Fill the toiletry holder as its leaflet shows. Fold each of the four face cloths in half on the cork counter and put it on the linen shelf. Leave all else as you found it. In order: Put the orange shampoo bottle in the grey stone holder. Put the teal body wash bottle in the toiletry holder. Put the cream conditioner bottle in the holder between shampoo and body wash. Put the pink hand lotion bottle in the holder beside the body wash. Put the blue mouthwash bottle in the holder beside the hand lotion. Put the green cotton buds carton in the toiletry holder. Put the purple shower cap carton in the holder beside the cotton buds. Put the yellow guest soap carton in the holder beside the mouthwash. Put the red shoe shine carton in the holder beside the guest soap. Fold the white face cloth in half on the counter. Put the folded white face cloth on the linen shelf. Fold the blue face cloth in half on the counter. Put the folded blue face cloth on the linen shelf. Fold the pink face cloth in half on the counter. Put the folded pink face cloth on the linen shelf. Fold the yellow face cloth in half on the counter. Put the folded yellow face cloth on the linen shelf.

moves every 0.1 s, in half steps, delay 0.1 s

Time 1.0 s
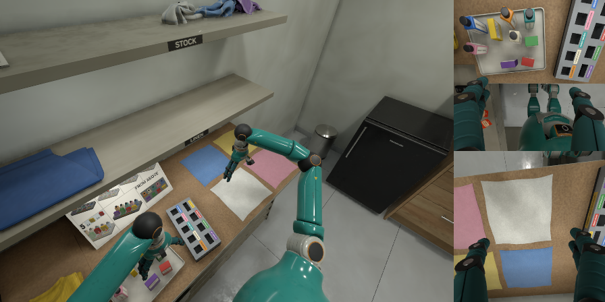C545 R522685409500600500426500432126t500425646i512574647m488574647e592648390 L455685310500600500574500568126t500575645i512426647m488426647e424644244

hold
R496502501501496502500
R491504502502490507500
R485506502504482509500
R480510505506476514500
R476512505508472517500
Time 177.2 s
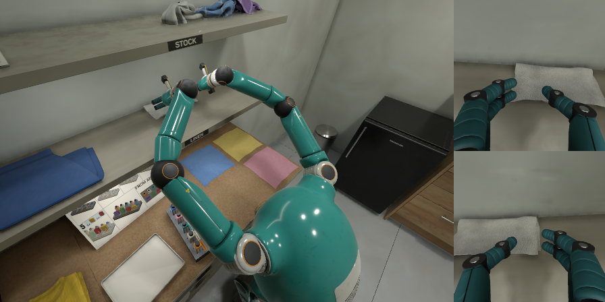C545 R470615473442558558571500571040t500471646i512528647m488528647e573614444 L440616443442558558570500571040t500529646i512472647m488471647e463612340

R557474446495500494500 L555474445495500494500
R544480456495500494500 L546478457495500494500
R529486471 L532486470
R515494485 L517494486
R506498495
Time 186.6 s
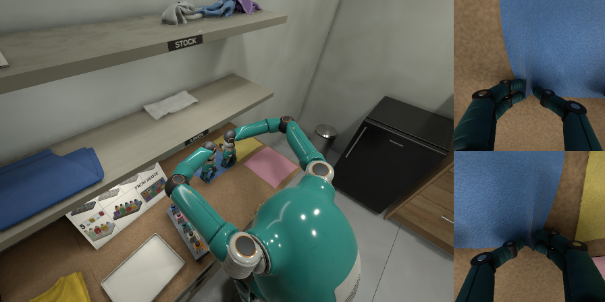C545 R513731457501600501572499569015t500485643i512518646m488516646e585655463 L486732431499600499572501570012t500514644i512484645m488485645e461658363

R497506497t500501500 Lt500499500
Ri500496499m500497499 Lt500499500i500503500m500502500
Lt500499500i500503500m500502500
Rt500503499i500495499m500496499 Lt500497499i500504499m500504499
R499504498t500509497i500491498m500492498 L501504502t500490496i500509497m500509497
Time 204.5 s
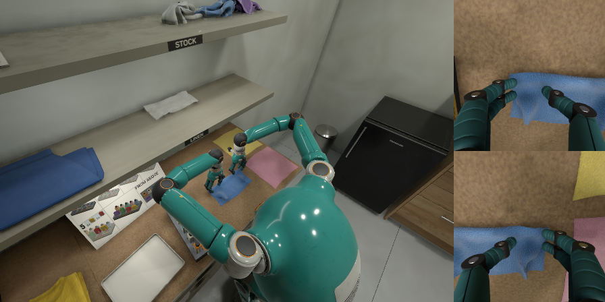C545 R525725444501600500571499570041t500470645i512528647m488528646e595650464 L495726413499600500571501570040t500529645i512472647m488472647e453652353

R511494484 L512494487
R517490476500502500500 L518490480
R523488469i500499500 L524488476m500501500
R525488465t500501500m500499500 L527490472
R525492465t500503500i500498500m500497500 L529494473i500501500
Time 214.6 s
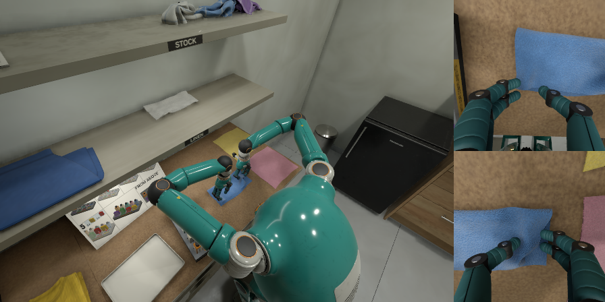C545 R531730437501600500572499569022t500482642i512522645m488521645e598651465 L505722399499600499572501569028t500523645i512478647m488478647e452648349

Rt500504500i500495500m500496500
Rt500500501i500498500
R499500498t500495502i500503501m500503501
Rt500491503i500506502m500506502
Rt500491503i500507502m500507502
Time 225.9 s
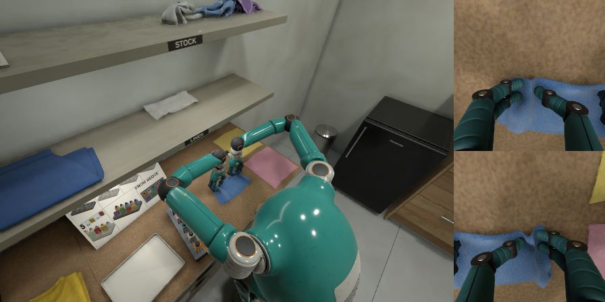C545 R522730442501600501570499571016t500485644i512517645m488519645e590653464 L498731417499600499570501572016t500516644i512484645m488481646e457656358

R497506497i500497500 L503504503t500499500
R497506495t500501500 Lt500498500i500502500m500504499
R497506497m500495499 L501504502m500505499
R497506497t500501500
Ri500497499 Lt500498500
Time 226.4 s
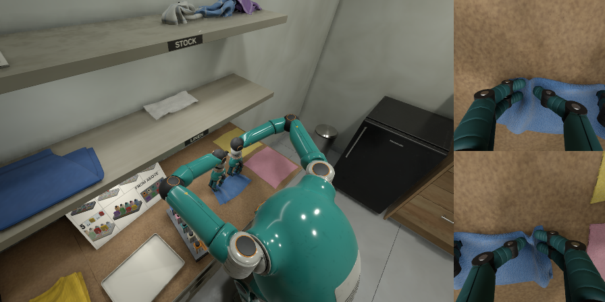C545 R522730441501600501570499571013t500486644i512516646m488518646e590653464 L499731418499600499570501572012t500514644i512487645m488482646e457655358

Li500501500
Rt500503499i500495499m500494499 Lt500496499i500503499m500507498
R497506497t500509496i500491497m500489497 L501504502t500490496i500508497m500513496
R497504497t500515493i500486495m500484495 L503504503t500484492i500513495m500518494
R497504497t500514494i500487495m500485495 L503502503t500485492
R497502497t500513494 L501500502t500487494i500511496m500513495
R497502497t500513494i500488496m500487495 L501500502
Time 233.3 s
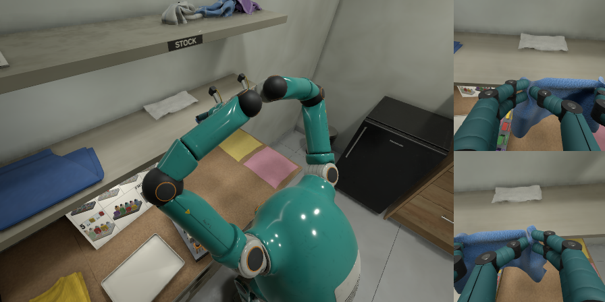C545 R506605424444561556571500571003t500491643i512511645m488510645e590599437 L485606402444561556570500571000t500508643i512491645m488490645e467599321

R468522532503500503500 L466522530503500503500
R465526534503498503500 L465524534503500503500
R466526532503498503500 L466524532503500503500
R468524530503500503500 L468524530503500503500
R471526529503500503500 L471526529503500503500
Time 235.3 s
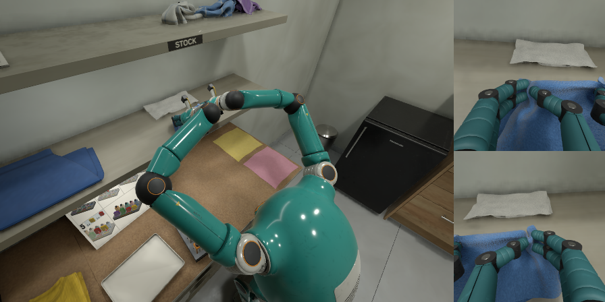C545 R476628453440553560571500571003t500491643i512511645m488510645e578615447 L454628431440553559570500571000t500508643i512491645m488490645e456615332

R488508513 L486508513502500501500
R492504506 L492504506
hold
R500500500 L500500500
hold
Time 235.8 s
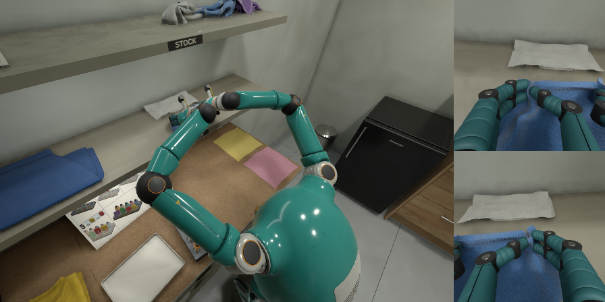C545 R473629455440553560571500571003t500491643i512511645m488510645e577616447 L452630434440553560571500571000t500508643i512491645m488490645e456616332

hold
R499502502 L499502502
R497504503 L497504503
R494508505 L496508505
R494510507 L494510505
R496508507 L494508505
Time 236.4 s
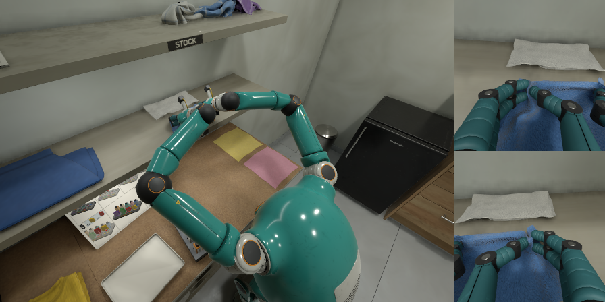C545 R473631456440553560571500571003t500491643i512511645m488510645e576617447 L451631435440553560571500571000t500508643i512491645m488490645e456617333

R498506506 L493504502t500487494i500511495m500512495
R501504504t500514494i500487495 L494502498t500490496i500509497m500510497
R503504505t500513494i500488495m500489496 Lt500492497i500507497m500509497
R503502505t500509496i500491496m500492497 L496502499t500495498i500505498m500506498
R503502505t500499500i500499499m500501500 L494502498t500503501i500498500m500498500
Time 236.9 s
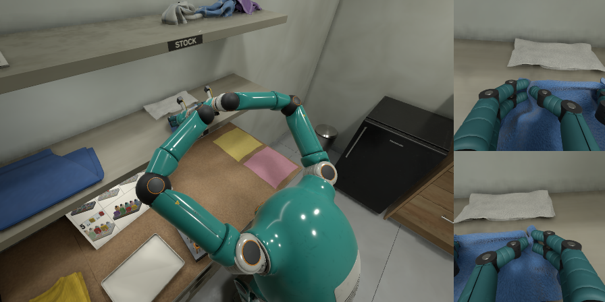C545 R473631458440553560571500571003t500491643i512511645m488510645e577617448 L450632435440553560571500571001t500509643i512491646m488491646e455617333

R503502505t500493502i500505501m500506501 L495502496t500508502i500493501m500494501
R503500505t500490503i500507501m500508502 L495502496t500508502i500493501m500493501
R503500505t500490502i500508501m500510502 L497500497t500509501i500492501m500490501
R503500505m500510502 L497500497t500505501i500496501m500491501
R503502505i500504500m500510501 L497502497t500505500i500495500m500489501
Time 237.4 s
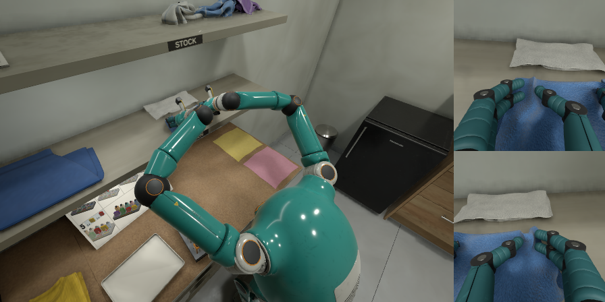C545 R474631459440553560571500571022t500479646i512519647m488518646e578618448 L449632434440553560571500571019t500519646i512482647m488483646e455618331

Rt500497500i500504500m500510501 L494502498i500496500m500490501
R501502502m500508501 L494502498t500504500i500496500m500490500
R503502505t500496500i500504500m500509500 L495502496t500504500i500496500m500491500
R503502505i500503500 L497502497t500504500i500496500m500491500
R503502505t500496500i500504500m500507500 L494500498t500504500i500495500m500491501
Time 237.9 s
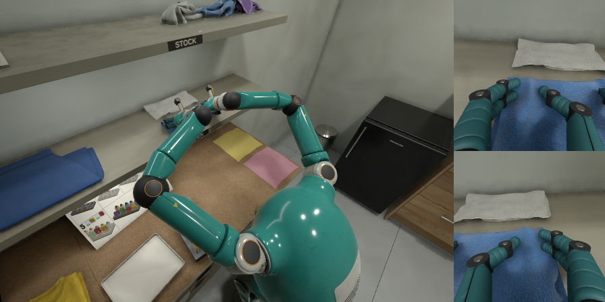C545 R475631460440553560571500571034t500475646i512524647m488528646e579618449 L448632433440553560571500571033t500525646i512477647m488473646e454618330

R503500505t500497500m500506500 L494500498t500504500
R503500505t500497500i500504500m500506500 L495502496t500504500i500496500m500493501
R503502505 L497502497
Rm500503501 Lt500501500
Rt500499500m500502501 Lm500496501
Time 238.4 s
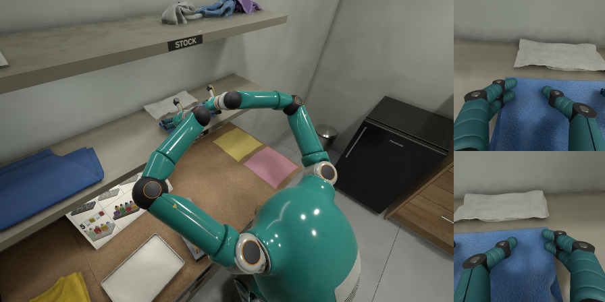C545 R475631461440553560571500571042t500471646i512528647m488531646e579618449 L447632432440553560571500571042t500529646i512472647m488469647e454618330

R499500502m500501501 Lm500497501
Rm500501501 Lm500498501
Rm500500501
L498500499m500499501
R500494500m500500501 L498494499
R500488500 L498488499m500499500
R501478498m500499500 L500478500
R503470497m500498499 L505470497m500502500
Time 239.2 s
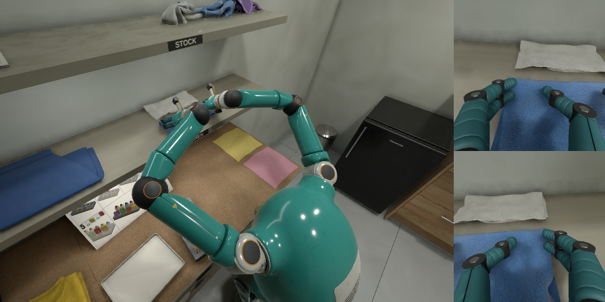C545 R476629461440553560571500571042t500471646i512528647m488531648e579617449 L447629432440553560571500571042t500529646i512472647m488469647e454617330

R508466494 L508468494m500503500
R512468489 L510468488498500499500
R523468479499500498500e514476489 L519468476497500497500e512476487
R532466470495500496500 L531468465497500497500
R538466461495500494500 L537466459497500497500
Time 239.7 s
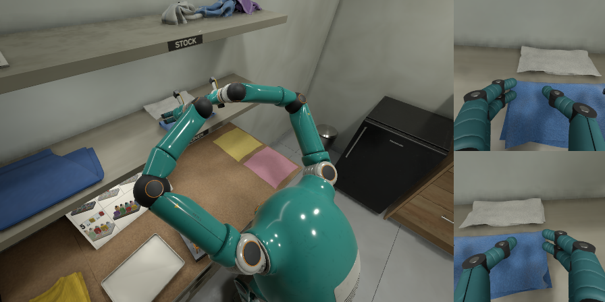C545 R480620456441555559571500571041t500471646i512528647m488529647e582612446 L451620427441555559570500571041t500529646i512472647m488471647e457612327

R539472459495500494500 L539470459495500494500
R540474462495500494500 L539474459495500494500
R543476460495500496500 L541476458495500494500
R547480453493500494500 L545480453493500494500
R550484450492500491500 L550486448492500493500
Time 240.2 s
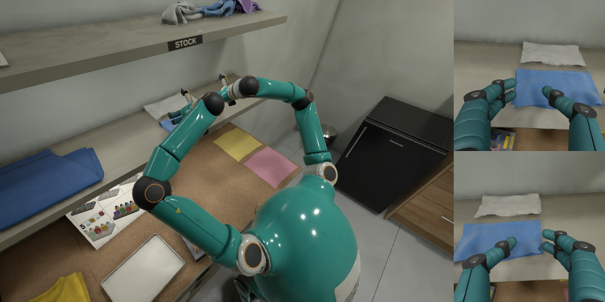C545 R492613445443560556571500571041t500471646i512528647m488529647e587607444 L463614415444560557571500571041t500529646i512472647m488471647e459607323

R552488449492500491500 L552488449492500493500
R552490449493500494500 L550490448492500493500
R552490449493500494500e523480486 L552490449492500491500e514478481
R550490450492500491500e521480485 L550490450494500492500
R541492460493500494500 L541492458495500494500
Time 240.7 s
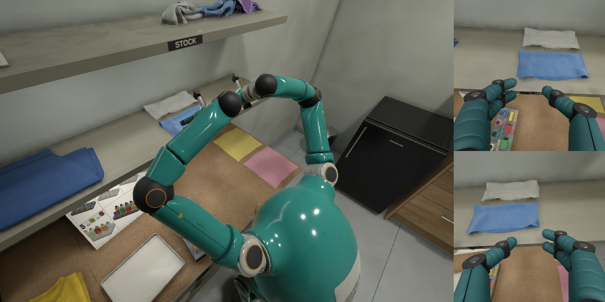C545 R507610430447567552570500571041t500471646i512528647m488529647e593602440 L477611401448567553571500571041t500529646i512472647m488471647e463602318

R529494473495500494500 L529496471495500496500
R514498487 L514498487
hold
hold
R500500500 L500500500
hold
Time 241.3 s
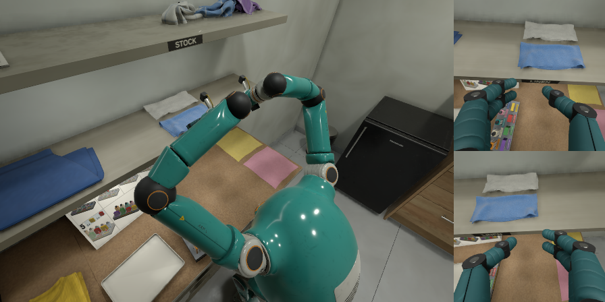C545 R511610427449569551570500571041t500471646i512528647m488529647e594601440 L481610397449569551571500571041t500529646i512472647m488471647e464601317

B499498500
R500500500 B499495500
B498491500
B497487500
B496483500
B495479500
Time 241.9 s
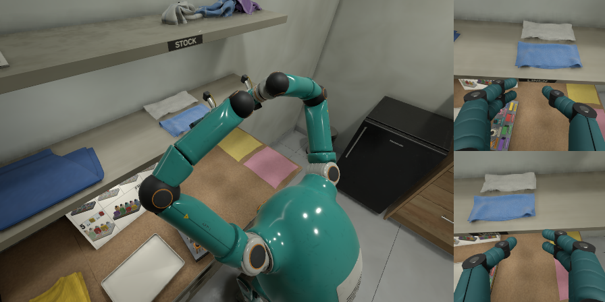C545 R515610429449569551570500571041t500471646i512528647m488529647e599601442 L485610399449569551571500571041t500529646i512472647m488471647e469601320

B495476500
B494474500
B494471500
B493468500
B492466500
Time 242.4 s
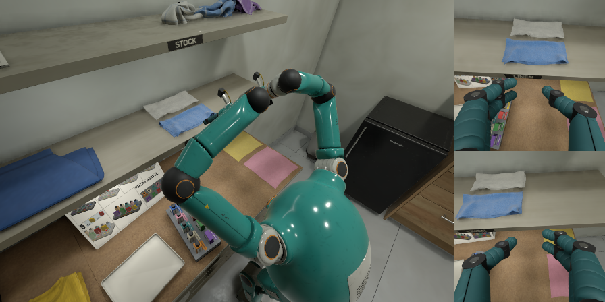C545 R527610436449569551570499571041t500471646i512528647m488529647e612601450 L497610406449569551571500571041t500529646i512472647m488471647e482601328

B492465500
B492464500
B492463501
B491462501
B491461500
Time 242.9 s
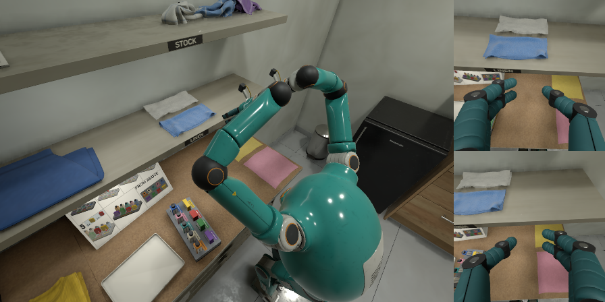C545 R544610446449569551570500571041t500471646i512528647m488529647e629601460 L515610416449569551571500571041t500529646i512472647m488471647e499601338

B491461500
B492462500
B492463500
B492465500
B492467500
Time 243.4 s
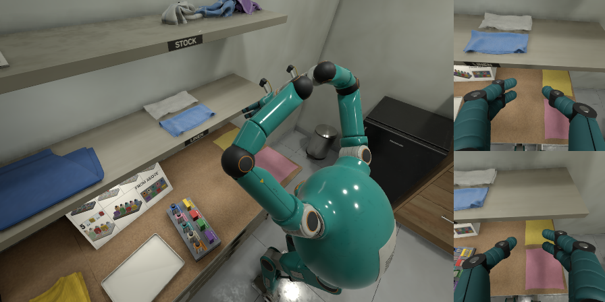C545 R563610457449569551570500571041t500471646i512528647m488529647e647601471 L533610427449569551571500571041t500529646i512472647m488471647e518601348

B493468500
B493470500
B494473500
B495476500
B496480500
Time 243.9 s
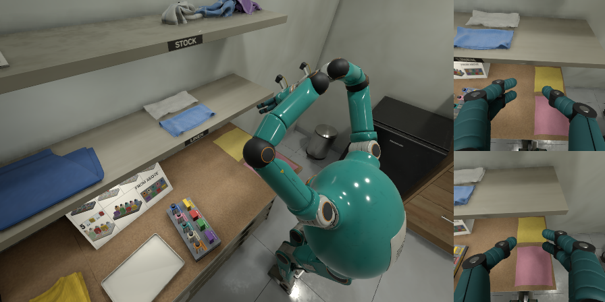C545 R578610465449569551570500571041t500471646i512528647m488529647e661601479 L548610435449569551571500571041t500529646i512472647m488471647e531601356

B496483500
B497486500
B498490500
B498494500
hold
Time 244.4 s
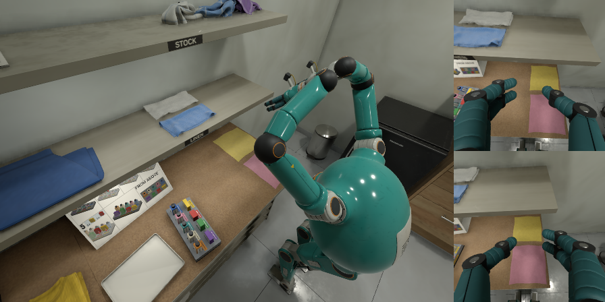C545 R585610470449569551570500571041t500471646i512528647m488529647e667601482 L555610440449569551571500571041t500529646i512472647m488471647e537601360

hold
hold
hold
hold
hold
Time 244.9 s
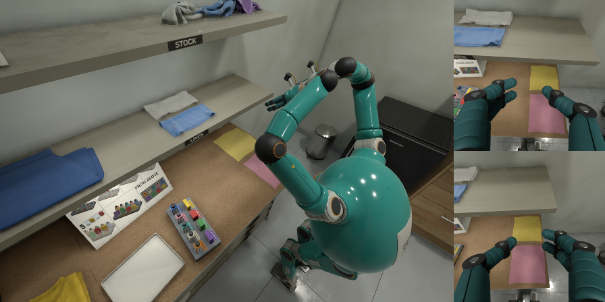C545 R584610469449569551570500571041t500471646i512528647m488529647e667601482 L555610439449569551571500571041t500529646i512472647m488471647e538601360

hold
hold
R504518499497500497500 L506518500497500497500
R511540497493500494500i500499500m500499500 L513540499493500494500i500501500
R520564497489502488500 L518564501489500488500
R524582497485502485500t500501500 L525580501485500485500t500499500m500502500
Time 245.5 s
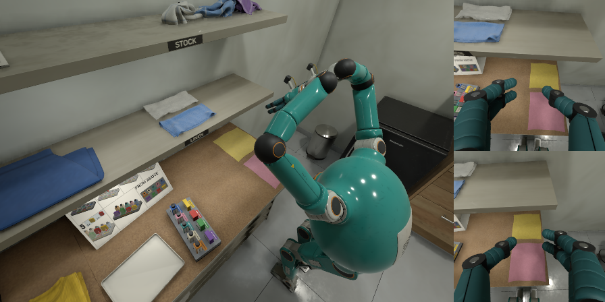C545 R586616469451573549570500571040t500471646i512528647m488528647e668603485 L557616439451572549571500571041t500529646i512472647m488471647e536603361

R524588497484502485500m500499500 L527588501484500485500m500501500
R524588495484500483500e512526522 L527590501484500485500i500501500m500501500e488518519
R524588495484500483500i500499500m500499500e512524522 L525590499484500485500t500499500e490520520
R524590495484502483500e510528524 L525588499484500485500e487522523
R524590495484502485500 L525588499484500483500e487526523
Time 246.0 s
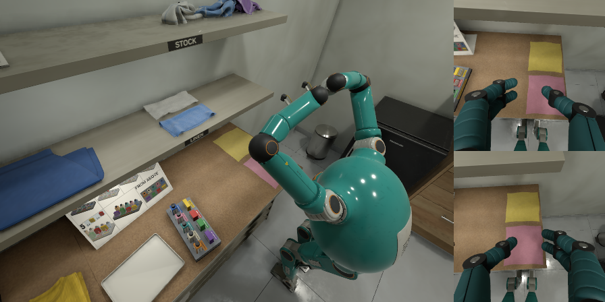C545 R593640467463585538571499570039t500472646i512527647m488527647e671611491 L564641439462585537571501571038t500528646i512473647m488473647e533608367

R523590494485500485500 L523590498484500483500e487528523
R521590493485500485500 L522590496485500485500
R519590491485500485500 L523588494487500486500
R519590491485500485500 L521590493485500485500
R519590493485500487500e501532517 L520590495485500485500
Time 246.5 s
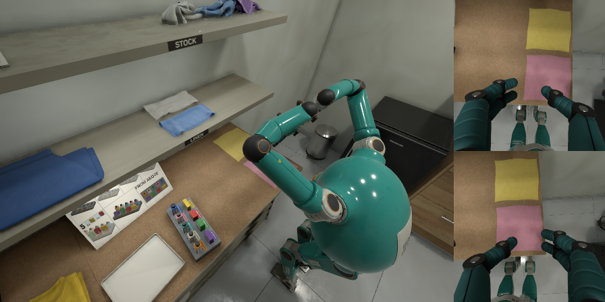C545 R599665465476594526571499570038t500472646i512527647m488527647e671620497 L571665437474593525571501571038t500528646i512473647m488473647e529617374

R521590493485500487500 L522590496485502485500
R521590493487500486500 L523590494487500486500e490538526
R519590491487500486500 L521592493487500488500
R519590491485500487500 L521588493487500488500
R519584491487500488500 L521584493487500486500
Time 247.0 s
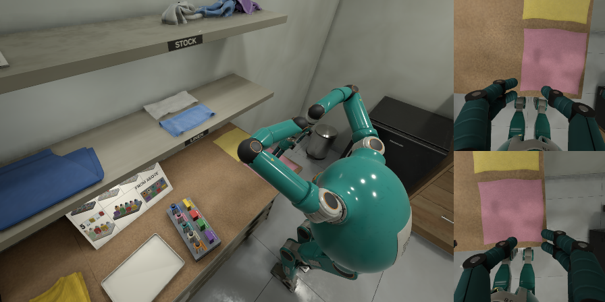C545 R605690463488598514571499570038t500472646i512527647m488527647e670631502 L577690436486598512571501571038t500528646i512473647m488473647e526629382

R517576490490500491500e491532510 L519578491491500489500
R516572488492500491500 L518572489492502491500
R518570487492500491500 L516568488492500491500
R518570487492500493500 L516568488492500491500
R515566490492500493500 L514566489492500491500e498538514
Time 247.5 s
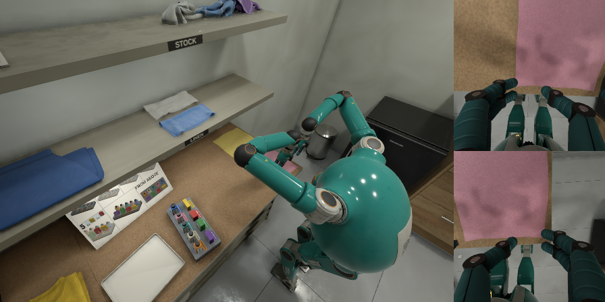C545 R610710460498600504571499570038t500472646i512527647m488527647e668641505 L582711433496600503571501570038t500528646i512473647m488473647e524641388

R511554491493500494500 L512556493
R506542493 L508544494499500498500
R504534495 L504534495
R502530499 L502530499
R502524499 L502524501
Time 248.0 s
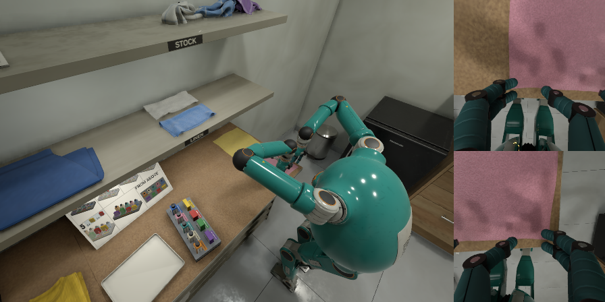C545 R612723458501600501571499570038t500472646i512527647m488527647e666648506 L584724431499600500571501570038t500528646i512473647m488473647e524648390

R500518500 L500518500
R500510500 L500510500
Re500494500
hold
hold
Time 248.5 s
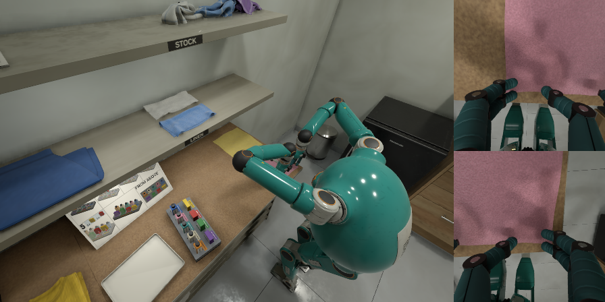C545 R612727458501600501571499570038t500472646i512527647m488527647e665649506 L585727431499600500571501570038t500528646i512473647m488473647e524650391

hold
hold
R500502500 L500502500
R500506500 L500506500
R498512499 L500510500
R498514499 L500514500
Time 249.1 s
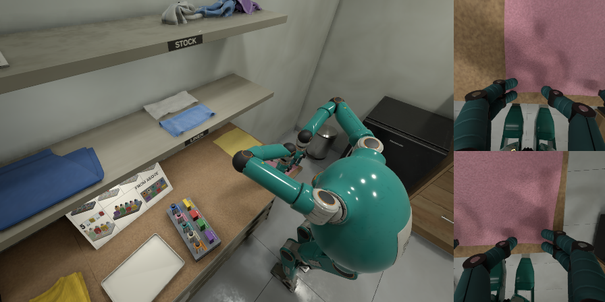C545 R612728458501600501571499570038t500472646i512527647m488527647e665649507 L585728431499600500571501570038t500528646i512473647m488473647e524651391

R500512500 L500514500
R500510500 L499510502
R500510500 L499508502
R500508500 L500508500
R500506500 L500506500
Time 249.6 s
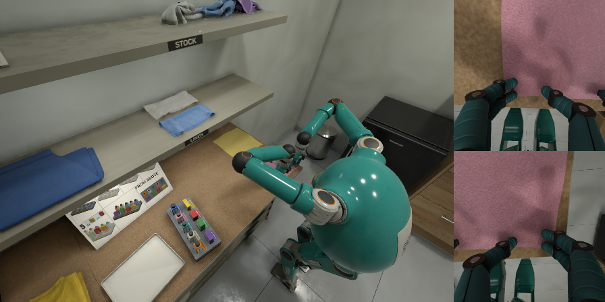C545 R612731458501600501571499570038t500472646i512527647m488527647e664651507 L584731431499600500571501570038t500528646i512473647m488473647e524653391

L500504500
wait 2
R500504500t500502500i500498500m500499500 L502504501t500497499i500502499m500503499
R499504498t500506499i500496499m500496499 Lt500494499i500505499m500505499
Rt500507498i500495499m500495499 L502504501t500494499m500506499
Ri500495499 L501504502t500495499i500505499
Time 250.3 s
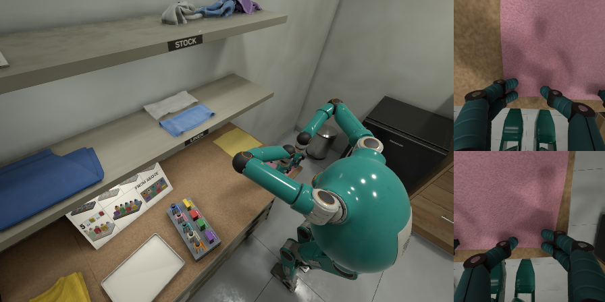C545 R612731458500600501571499570033t500475645i512525646m488525646e664651507 L585731431499600500571501570032t500525645i512475646m488475646e525653392

R498504499t500505499i500496499m500496499 L503502503t500495499i500505499m500505499
Ri500496500m500497500
R497502497m500497500 L501502502t500496499
Rt500502500i500496500m500497500 L501502502i500503500m500503500
R497502497t500503500m500497500 L501502502t500497500i500503500
